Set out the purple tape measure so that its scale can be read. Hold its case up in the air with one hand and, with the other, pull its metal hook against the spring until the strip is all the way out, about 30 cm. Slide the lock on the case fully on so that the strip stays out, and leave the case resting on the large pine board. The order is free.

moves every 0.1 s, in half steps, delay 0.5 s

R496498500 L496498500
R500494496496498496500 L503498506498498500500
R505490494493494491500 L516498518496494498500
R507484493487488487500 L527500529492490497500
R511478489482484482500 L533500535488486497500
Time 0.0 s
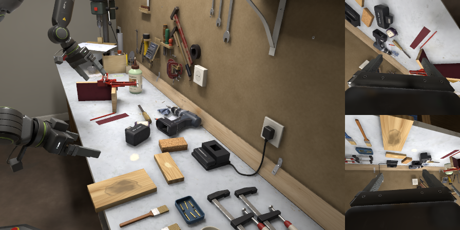C527 R447601401558558558428502570110e349599383 L424590518554582518423540550110e398479539

R513476487480482478500 L535498536486484497500
R513474487480482478500 L533496533486486495500
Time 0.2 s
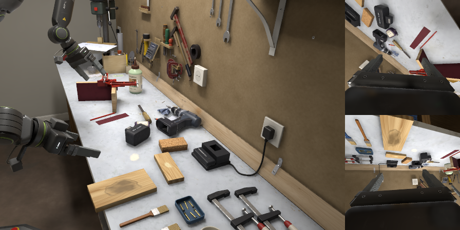C527 R447601401558558557428504569110e350599383 L424590519554582518423540550110e397479541

R514476483480482478500 L529496527487488493500
R514474485478482478500 L526496523487488493500e446566555
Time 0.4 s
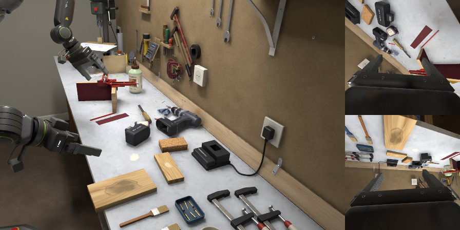C527 R448600401558558557426508567110e350599382 L427590521554582518422541547110e395480544

R514474485478482478500 L524498519488488495500e449580549
R514474485480482478500 L525502515488490497500e451590543
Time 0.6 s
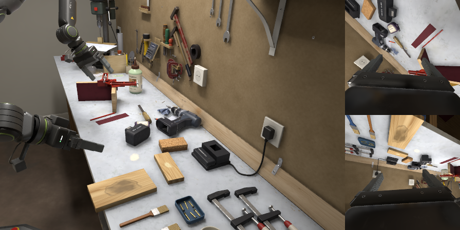C527 R450596399559557557422522559110e353597380 L432591526554583517419545538110e385486556

R513474487480484478500 L527506511486490497500e458600534
R513474487478484478460 L525508509488490497486e465608525
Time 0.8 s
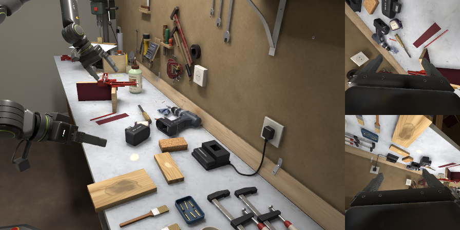C527 R451595398560557557421530554110e354597379 L435591529555582515419548533110e381489561

R511474487478482478460 L526512505488490501500
R512474485480482478460 L526514501490490503500
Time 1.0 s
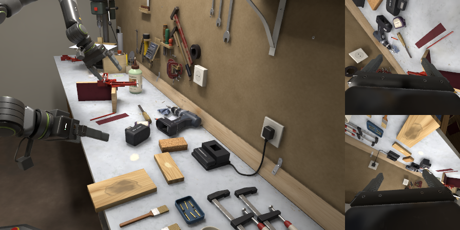C527 R454591396561556556421543543110e356595376 L439591532556582514418552525110e372502570

R514474485480482478460 L529516495490492503500
R511474487478484480460 L529518491489494505500
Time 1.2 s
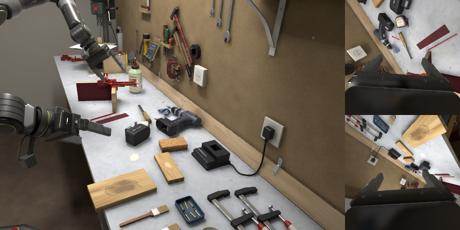C527 R455589395561556556422550536110e357594375 L442591533556582512418553521110e370507572

R511472487478484478462 L529522491489494507500
R511472487478482478500 L529524489491494509500
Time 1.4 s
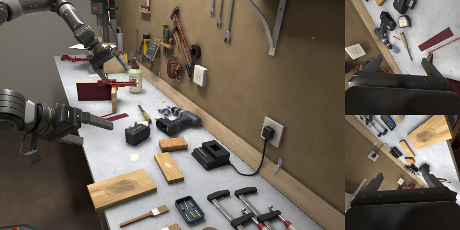C527 R457587394563555555424560526110e359593373 L445593534556582511417554515110e366518575

R511472487478482478500 L530526485491494511500
R511472487478484478500 L530528483491494513500
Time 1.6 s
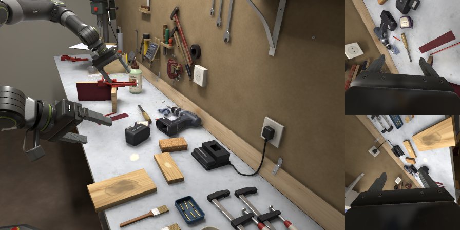C527 R459584393563554555428568516083e361591371 L448595533554584509416553510096e365530575

R509474487478484480500 L528530481492496515500
R509472487478484480500 L528530477492496517500
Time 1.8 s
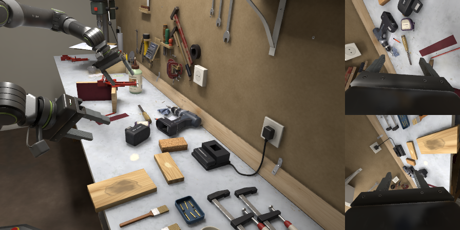C527 R461580391565553555435576503047e363589369 L453598532551586506414551505096e366545573

R509472487480484478500 L529532475492496517500
R509470487478482478500 L529532475492496519500
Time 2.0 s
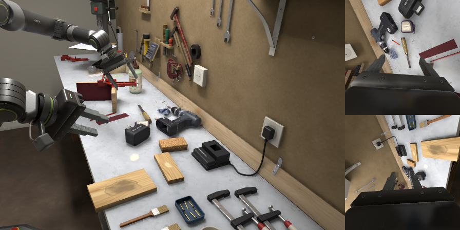C527 R462578390565553555440580494038e364588368 L456601531548588505412548502096e367550571

R509472487478484480500 L529532473492496519500
R509470489478484478500 L527534471494498520500
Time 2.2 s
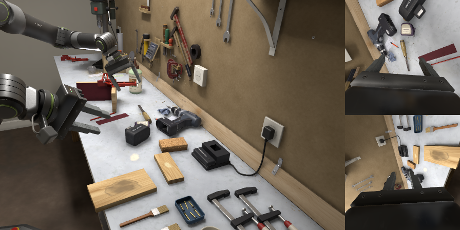C527 R464574388566552554449584481038e366586366 L460605529541591502409541498096e373563563

R509472489478484478500 L523536470496498522500
R509470487478484480500 L521536468496498522500
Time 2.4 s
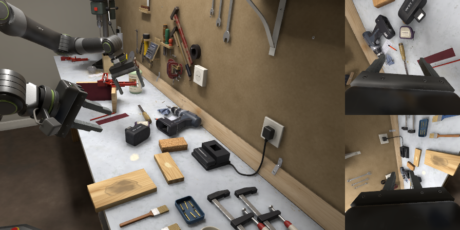C527 R465571387567551554458586471038e368584364 L464609526534594499406534495096e379569556

R507472489480484480500 L519532468496498520500
R505478490482488482500 L515528473496498518500
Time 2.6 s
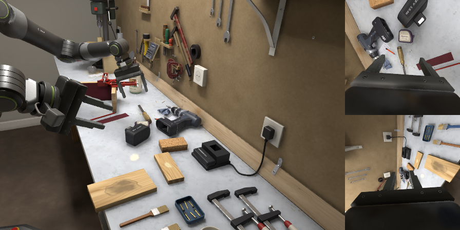C527 R467568386567550554467586461038e369582362 L467613523527596496404527493096e384573549

R503480492485490486500 L510522479499498514500
R501484494491492491500 L506516484499498508500
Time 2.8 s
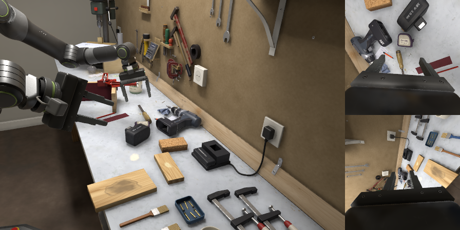C527 R468566385568549554475585454038e370581362 L470616521521598495402520492096e387575546

R500490496495496493500 L501508488499500506500
R498492498496498496500 L499504492
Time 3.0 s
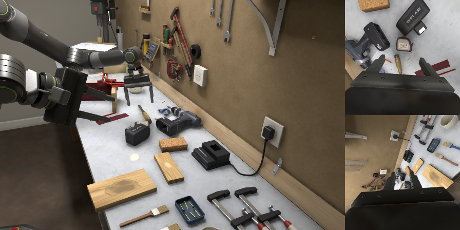C527 R470563383568548555487582444038e372578359 L473622517510599493401510491096e396578535

hold
R496498498498500498500 L496500498500498500500
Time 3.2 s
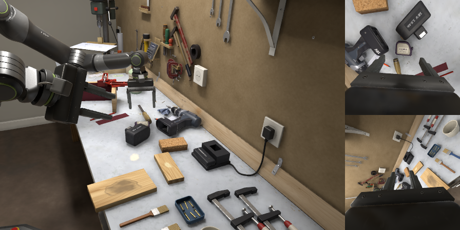C527 R471561383569548554494579439038e373577358 L475625514504600492401503490096e400578530

hold
L496498498500500500500
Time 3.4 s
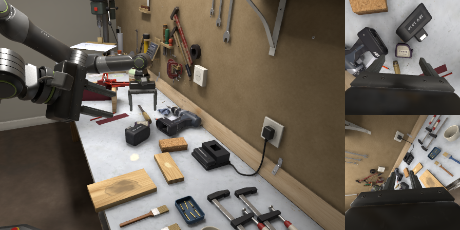C527 R471560382569547555496578437038e373576358 L475626513502600491401501490096e400578528

hold
hold
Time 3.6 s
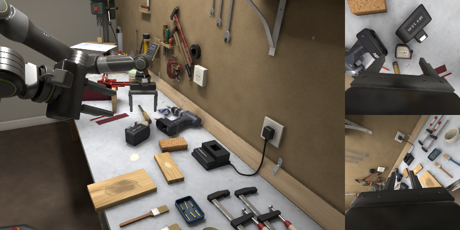C527 R471559382569547555498577436038e373576358 L475627512501600491400500490096e402578527

hold
hold
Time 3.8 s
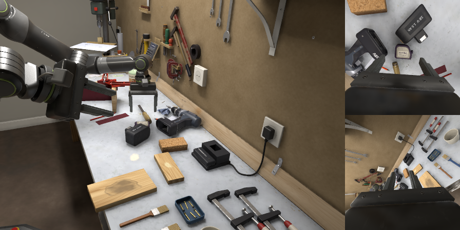C527 R471559382570547554498576436038e373576358 L475627512501600491401500490096e402578527

R494496497 L496496500
L494494497
R494496497
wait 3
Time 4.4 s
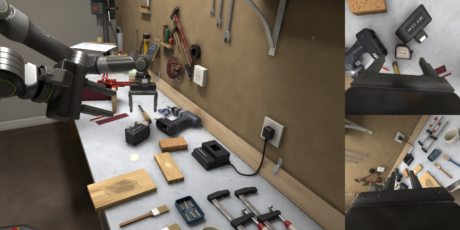C527 R471559382570547554498577436038e373576358 L475627512501600491401500490096e402578527

L494512501
L491528505
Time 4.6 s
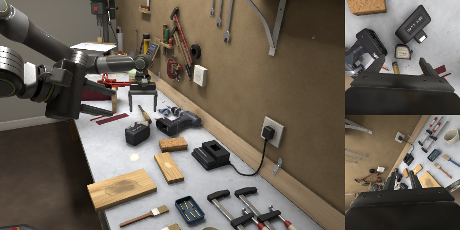C527 R471559382570547554498576436038e373576358 L475626512501600491401500490096e401578527

L487544505
R496498500 L488552503
L492556501
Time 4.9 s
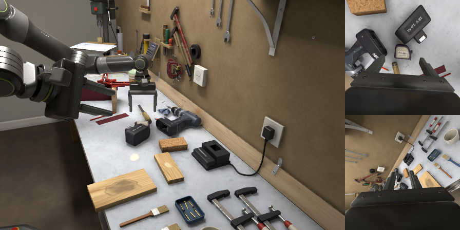C527 R471559382570547554498576436038e373576358 L475626512501600491401500490096e401578527

L494554499
L496544496
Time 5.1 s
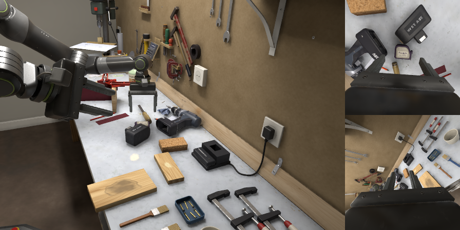C527 R471559382570547554498576436038e373576358 L475629513501600491401500490096e401579527

L496532496
L496522496
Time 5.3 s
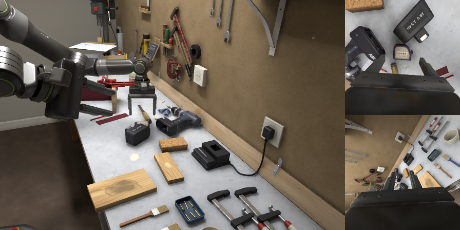C527 R471559382570547554498576436038e373576358 L473634513501600491401500490096e399581526

L498514498
L498504498
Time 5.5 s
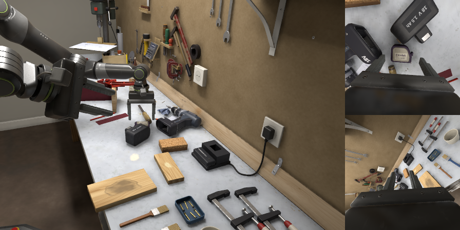C527 R471559382570547554498576436038e373576358 L473641513501600491401500490096e399582524

hold
hold
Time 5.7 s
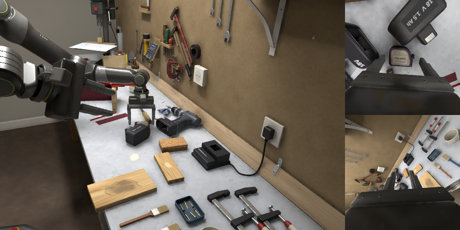C527 R471559382570547554498576436038e373576358 L473646513501600491401500490096e399583522

L496498500500502500494
hold
